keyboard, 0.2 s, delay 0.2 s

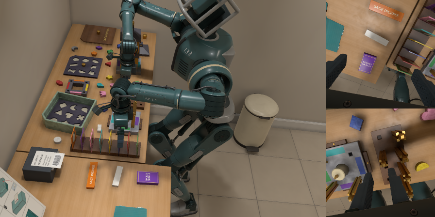R -55 1074 1336, 0 100 0, 3 0 100, 26. L -51 965 909, 0 100 0, -15 0 99, 110. Base. Camera 1223, 8 67 74, 99 -12 0

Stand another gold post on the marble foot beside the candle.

R> f19
